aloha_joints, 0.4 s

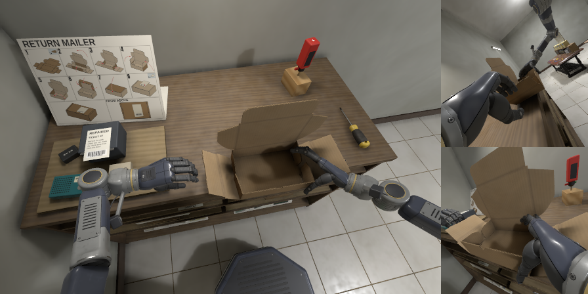R joints 93 47 -126 102 122 -16 -31, 419 -85 875, 8 84 -54, 97 5 22, 96, tips -21 -7 115, 21 129 107, 4 130 108, -13 132 103, -31 125 83. L joints 63 58 -84 49 140 -97 -108, 457 261 905, 2 -69 -72, -1 72 -69, 42, tips 15 -18 124, 21 -75 125, 4 -75 125, -12 -76 122, -28 -78 109. Torso joints 595. Base. Camera 239 217 1473, 48 -12 -87, -20 -98 2
[1.099, 1.010, -1.469, 0.857, 2.435, -1.686, -1.890, 0.44, 0.015, -0.018, 0.124, 0.021, -0.075, 0.125, 0.004, -0.075, 0.125, -0.012, -0.076, 0.122, -0.028, -0.078, 0.109, 1.629, 0.813, -2.197, 1.772, 2.137, -0.272, -0.538, 1.00, -0.021, -0.007, 0.115, 0.021, 0.129, 0.107, 0.004, 0.130, 0.108, -0.013, 0.132, 0.103, -0.031, 0.125, 0.083, 0.595, 0.000, 0.000, 0.000]

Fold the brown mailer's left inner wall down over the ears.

[1.076, 0.922, -1.450, 0.924, 2.456, -1.623, -1.865, 0.44, 0.015, -0.018, 0.125, 0.021, -0.075, 0.126, 0.004, -0.076, 0.125, -0.012, -0.076, 0.122, -0.028, -0.079, 0.109, 1.602, 0.824, -2.193, 1.747, 2.156, -0.273, -0.495, 1.00, -0.020, -0.003, 0.116, 0.021, 0.129, 0.108, 0.004, 0.130, 0.108, -0.026, 0.124, 0.107, -0.031, 0.125, 0.083, 0.594, 0.000, 0.000, 0.000]
